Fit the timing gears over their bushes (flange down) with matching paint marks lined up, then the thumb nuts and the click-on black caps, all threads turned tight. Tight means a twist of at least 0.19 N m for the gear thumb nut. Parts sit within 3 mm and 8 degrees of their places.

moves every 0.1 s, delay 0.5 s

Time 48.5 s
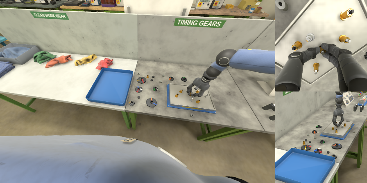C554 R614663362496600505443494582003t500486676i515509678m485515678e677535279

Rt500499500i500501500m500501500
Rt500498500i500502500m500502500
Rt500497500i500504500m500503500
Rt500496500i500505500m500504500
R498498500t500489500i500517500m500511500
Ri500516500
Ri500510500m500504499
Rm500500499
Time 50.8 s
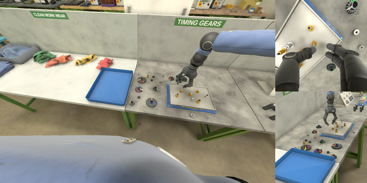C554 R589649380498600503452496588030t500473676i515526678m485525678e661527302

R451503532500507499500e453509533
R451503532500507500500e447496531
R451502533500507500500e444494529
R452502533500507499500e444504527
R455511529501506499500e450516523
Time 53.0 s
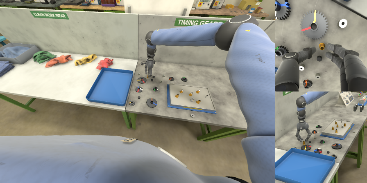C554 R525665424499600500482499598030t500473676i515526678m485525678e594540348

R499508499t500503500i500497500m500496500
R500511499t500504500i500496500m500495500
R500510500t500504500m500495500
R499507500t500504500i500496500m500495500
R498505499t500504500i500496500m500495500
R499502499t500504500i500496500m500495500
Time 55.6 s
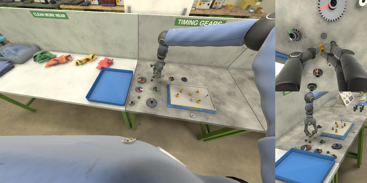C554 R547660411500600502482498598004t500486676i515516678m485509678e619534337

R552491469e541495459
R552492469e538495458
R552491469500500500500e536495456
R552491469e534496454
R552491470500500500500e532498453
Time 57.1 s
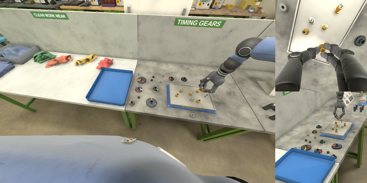C554 R636648362498600505482495598004t500486676i515516678m485508677e682524266

hold
hold
hold
hold
R498498500
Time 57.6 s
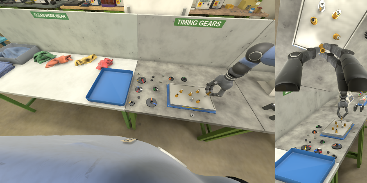C554 R645651357499600505482495598004t500486676i515515678m485508677e685527259

hold
R498498500
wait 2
R499500499501500501500
R500501499501500502500
R501502499501500502500
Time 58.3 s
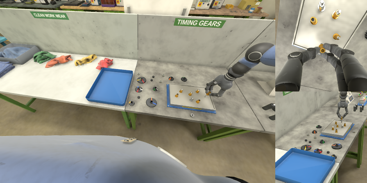C554 R645651357499600505482495598004t500486676i515515678m485508677e685527259

R501502500m500497499
R499503500501500501500
R498505499
R499508499
R499510499e499503504
R498511499t500505499i500492497m500499500e499505505
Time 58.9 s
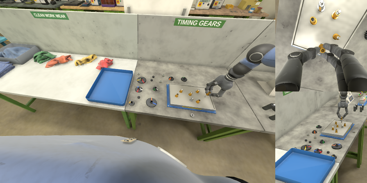C554 R645652357497600506482493598004t500486676i515515678m485508677e685528258

R498510500
R499509500t500505498
R499506499
R498504499
R498502500
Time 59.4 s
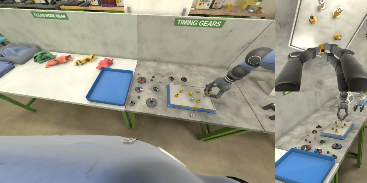C554 R645657357496600507482493598004t500486676i515515678m485509678e685530258

hold
Rt500506497i500491496m500498499
Rt500507497m500497499
Rt500508497i500490496
Rt500506498i500493497m500498499
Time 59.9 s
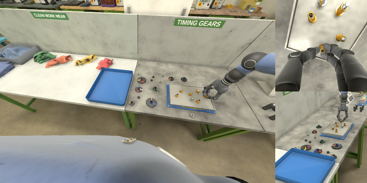C554 R645662357496600507482493598004t500486676i515515678m485509678e686533259

Rt500502499i500498499m500499500
Rt500499500i500501500m500501500
Rt500498500i500502500m500503500
Rt500497500i500503500m500504500
Rt500496500i500504500m500505500
R499498499t500489500i500510500m500517500
Rt500492500i500507500m500517500
Rm500511500
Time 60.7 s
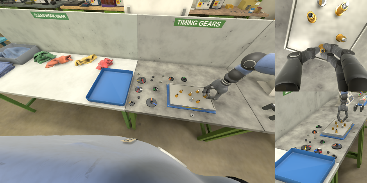C554 R645663357496600507482492598006t500484676i515516678m485509678e686533259

Rt500498500m500503500
R499497500m500499500
R498489500
R494480501
R483472503e496486505
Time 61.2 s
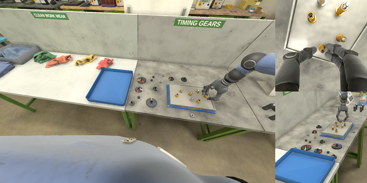C554 R645663357496600507482492598029t500474676i515525678m485525678e686533259

R470469506499500499500t500497500i500503500m500503500
R457478511
R446491515e484496538
R443499516498500500500e481497543
R442501515e478499545
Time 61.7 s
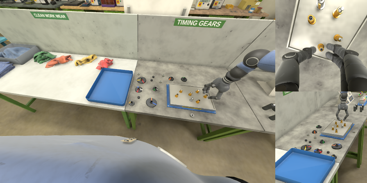C554 R644657358496600507482492598030t500473676i515525678m485526678e685532258

R442502514499500499500e477502544
R441500514e474501544
R442500514499500500500e472501543
R441501515499500500500e469503544
R442501515e468505542
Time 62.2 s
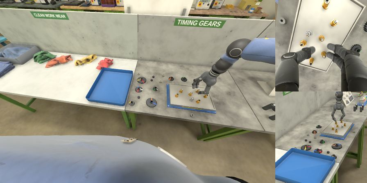C554 R618650365497600505482495598036t500470676i515528678m485529678e678525274

R442501515499500500500e466505541
R442501515e462506541
R442501515500500499500e461506539
R442502515500500499500e459508538
R444504515e458508535
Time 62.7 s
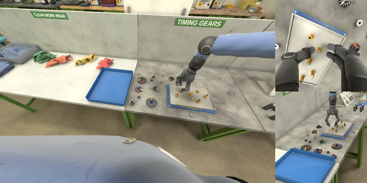C554 R586651373498600503482497598036t500470676i515528678m485529678e662524299

R451514512499500500500e463514530
R462524509e470521524
R479525505e483519514
R492519501e494516506
R498511499
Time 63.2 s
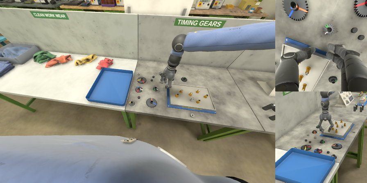C554 R554653381500600501483499598036t500470676i515528678m485529678e641527322

R499505499
hold
hold
hold
hold
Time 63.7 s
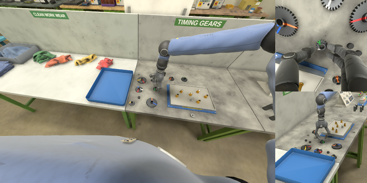C554 R541664384500600500483500598036t500470676i515528678m485529678e626534333

hold
hold
R499499499
hold
R499500499
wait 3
R499503499
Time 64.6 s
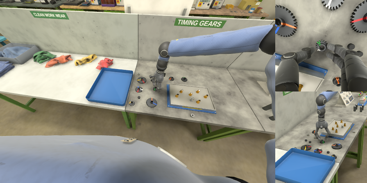C554 R541665384499600501483499598036t500470676i515528678m485529678e627536333

R498507499
R498508500
R499506500t500503500i500496500m500497500
R499504499t500504500m500496500
R499502499t500504500i500496500
Rt500504500i500496500m500496500
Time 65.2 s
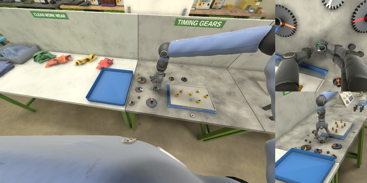C554 R541667384499600500483499598036t500470676i515528678m485529678e627536333

Rt500504500i500496500m500496500
R499500500t500504500i500496500m500496500
R499501500t500504500i500495500m500496500
Rt500504500i500501500m500496500
Rt500499500m500496500
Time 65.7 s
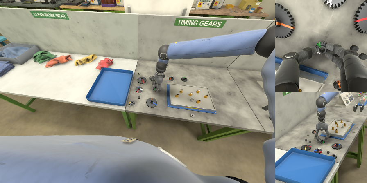C554 R541670384499600500483499598028t500474676i515524678m485525678e626539334

Rt500505498i500495499m500497499
Rt500517493i500485495m500488495
Rt500528487i500478492m500480492
R500499499t500530486i500478491m500478491
R500497499t500529486i500478491
R502491498m500478491
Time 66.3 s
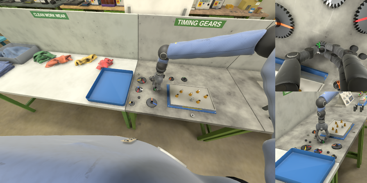C554 R541670385499600501483499598021t500478677i515522678m485520678e626539334

R506485495500499500500i500477491
R516479490500495500500e516484488
R527476485500490500500e524479481
R537476481500479500500e531476474
R542478479500469500500e535476469
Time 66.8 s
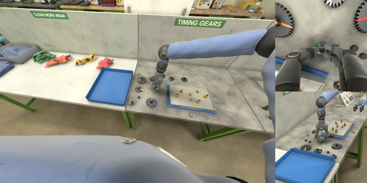C554 R541669384499600501483499598015t500481676i515519677m485519677e627539334

R543478479500464500500e534476467
R542479478499462499500e531476467
R542479478499462499500e530477465
R542479479499462499500e530479463
R542479478500462499500e527479462
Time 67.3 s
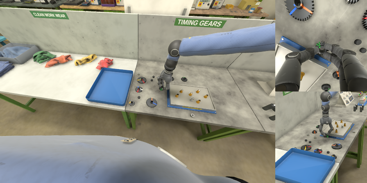C554 R556658377499600501459499591015t500481676i515519677m485519677e638529325

R542479478499462500500e526480460
R542479479499462500500e525482459
R542480479500462499500e523485459
R543483478500462499500e521488459
R541490478499464499500e521495461
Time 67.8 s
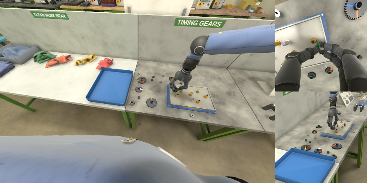C554 R580648366499600502409499541015t500481676i515519677m485519677e655516305

R532508483499472499500e521518473
R520524490500481499500e517531487
R510527495500491499500
R502518499
R498509499500500499500
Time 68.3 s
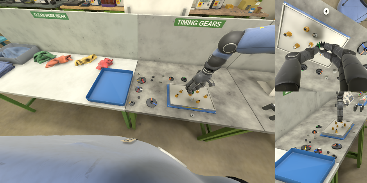C554 R604638354499600501404500470015t500481676i515519677m485519677e669506282

R497502499
hold
R499499499
hold
hold
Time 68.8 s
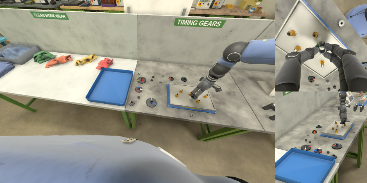C554 R612649350500600501414500449015t500481676i515519677m485519677e675515275

hold
hold
hold
R498497499
hold
hold
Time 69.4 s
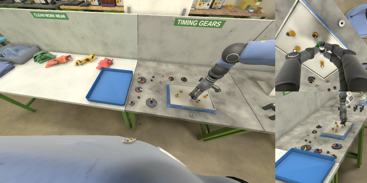C554 R612650350500600501414501449015t500481676i515519677m485519677e675516276

hold
R499502500499502500500
R499506500499503499500
R499508500499502499500
R499508500
R499507499
R498505499
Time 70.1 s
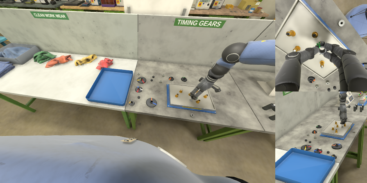C554 R612650350500600501414501449015t500481676i515519677m485519677e675516276

R498505499
R499506500
R499506500
R498504500e500502501
R498504499
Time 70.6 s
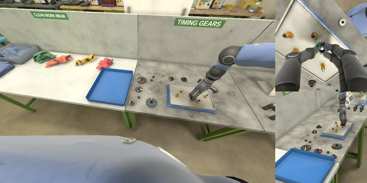C554 R612654350501600499413500451015t500481676i515519677m485519677e675519278

R499504499i500476489
R499504499
R499503499
hold
hold
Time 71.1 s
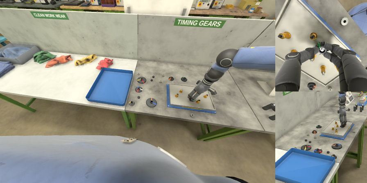C554 R612658350501600499413500451015t500481676i515519677m485519677e674520280

Rt500521490i500482493m500484494
Rt500507497i500494498m500494498
Rt500499500i500501500m500501500
Rt500498500i500502500m500502500
Rt500498500i500503500m500503500
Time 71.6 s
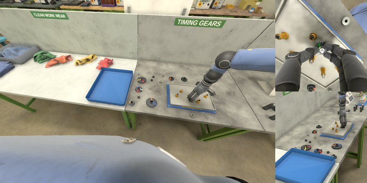C554 R612660350501600499413500451015t500481676i515519677m485518677e674522280

Rt500497500i500504500m500504500
Rt500493500i500507500m500508500
Ri500507500
Rm500504501
Ri500502501
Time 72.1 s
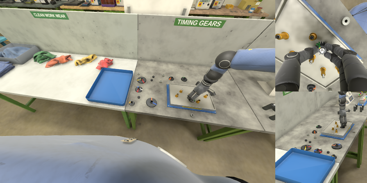C554 R612660350501600499413500451021t500478676i515521678m485521677e674522280

R498497500
R499490501
R499482504
R501476516
R503475532500501500500e490486512
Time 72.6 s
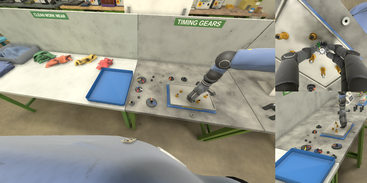C554 R612660350501600499413500451035t500471676i515529678m485528678e674522280

R504484546500502500500e485492523
R504495554500502500500t500499501e482502531
R505501557501502500500e479505534
R506502556501502500500
R506501556501503499500
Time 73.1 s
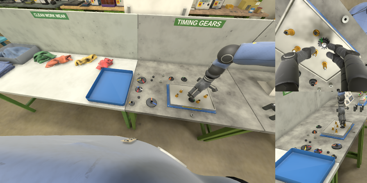C554 R613653356501600500413500451036t500471676i515529679m485528678e674518280

R506502556502503499500
R506503556502502499500e472510535
R506506555502502500500e470513536
R504515547502502500500
R503525535
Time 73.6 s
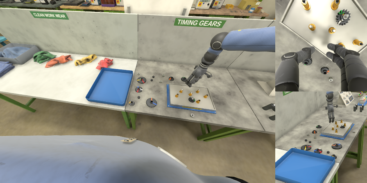C554 R616651385500600499411499455037t500470677i515529679m485528678e663517296

R502525518
R501519506
R500511500
R499505499
hold
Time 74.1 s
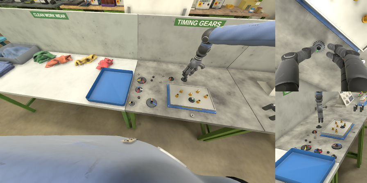C554 R619658414499600500409499459037t500470677i515529679m485528678e648524315

hold
R499499499
hold
hold
hold
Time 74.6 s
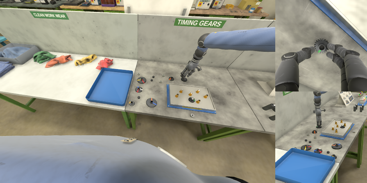C554 R620666417500600501409500459037t500470677i515529679m485528678e644531320

hold
R499502499
R500506499
R500507499
R499506500t500505500i500495500m500496500
R498504499t500506500i500494500m500495500
R498502499t500506500i500494500m500495500
Rt500506500i500494500m500495500
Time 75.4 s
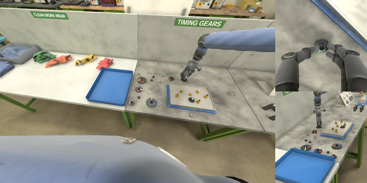C554 R620666417500600501409500459037t500470677i515529679m485528678e644532320

Rt500506500i500494500m500495500
R499500499t500501500i500494500m500495500
Rt500502499i500498499m500499500
R499501499t500513495i500490496m500492497
Rt500525489i500482492m500483493
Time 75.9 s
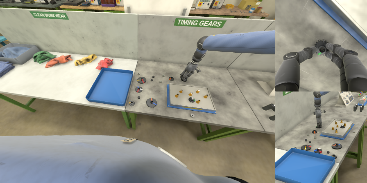C554 R620670417500600501409500459026t500475677i515524679m485524678e644534320

Rt500531484i500475489m500477490
hold
hold
R499498499
R499496499
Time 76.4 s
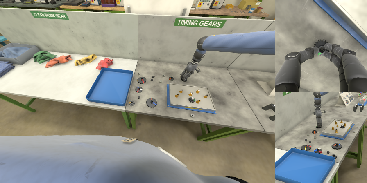C554 R620670417500600501409500459017t500480676i515520678m485520678e644534320

R499490498
R499482495e501491498
R499474484500498499500e508483490
R500469472500493500500e516478481
R501471456500483500500e524473470
R502476444500473500500e527472464
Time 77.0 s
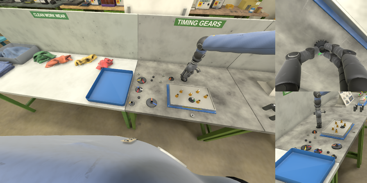C554 R620670417500600501409500459015t500482676i515519678m485519677e644534320

R502479438499467500500
R502480438499465500500
R502481437499464500500e524477457
R502481437499465500500e522478456
R502481437498465500500e520480456
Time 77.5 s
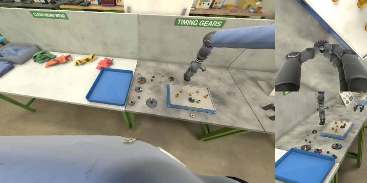C554 R620658405500600502415501447015t500482676i515519678m485519677e652522310

R501484439498466500500
R500494448498474500500e523507461
R501504458499483500500e525526466
R501512475499491500500e520535480
R500514490e512531493
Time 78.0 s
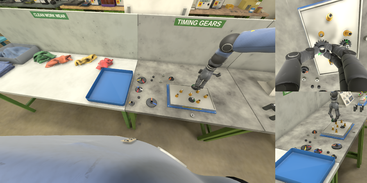C554 R622648371501600503464503407015t500482675i515519678m485519677e667507285

R499509498e507523498
R498503500499500500500t500528486m500477490e505517498
R498499499
hold
hold
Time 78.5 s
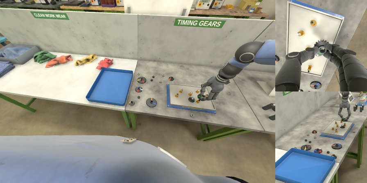C554 R623647347500600502506502400015t500482675i515519678m485519677e679513266

hold
hold
hold
R499502500
R499505501499501500500
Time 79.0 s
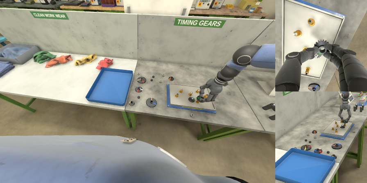C554 R623650346500600501506501400015t500482676i515519678m485519677e681519265

R499506501
R498505500
R498504499
R498504499
R499505499
R499506500
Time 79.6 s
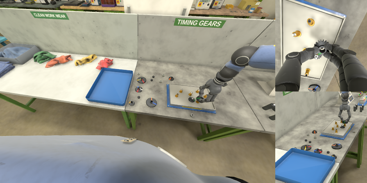C554 R624652347500600500505500400015t500482676i515519678m485519677e681520266

R499505500
R499504499
R499504499
R499504499
R499503499
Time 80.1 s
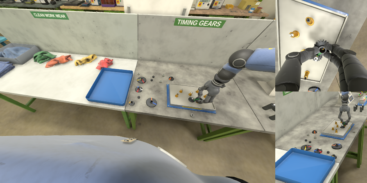C554 R623656346500600500505500400015t500482676i515519678m485519677e681522268

R499502500
R498500500
hold
hold
R499498499
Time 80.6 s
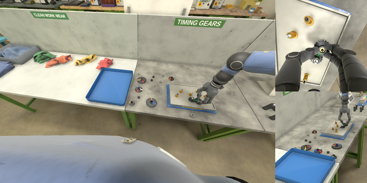C554 R623660346500600500505500400015t500482676i515519678m485519677e681524269

hold
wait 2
R499499500t500515494i500487496m500488495
Rt500499500i500499500m500499500
Rt500498500i500501500m500501500
Rt500498500i500503500m500502500
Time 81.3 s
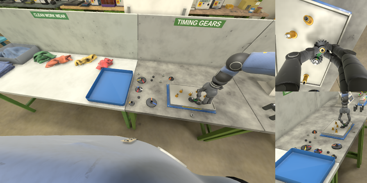C554 R623660346500600500505500400015t500482676i515519678m485519677e681525269

Rt500497500i500504500m500504500
Rt500493500i500507500m500507500
Rt500491500i500508500m500508500
Rt500491501i500508500m500507500
R499498499t500496500i500506500
Rt500500501
R497494500i500500501m500500501
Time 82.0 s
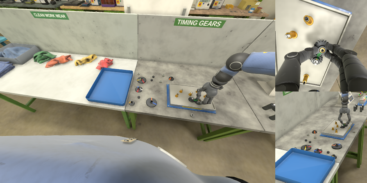C554 R623660347500600500505500400021t500478676i515522678m485522678e681525269

R495485501t500501500i500498500m500499500e499492499
R485480504i500497500m500498500e496488505
R468479509e489490520
R454485514e483493533
R446493517500501500500e478496541
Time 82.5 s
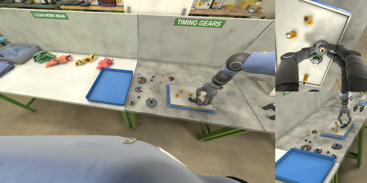C554 R624660346500600500505500400039t500469676i515531678m485530678e681525269

R443499517e475501544
R442500517500501500500e472502545
R442501517500501500500e469502545
R442500517e468503543
R441500517501502501500e466504541
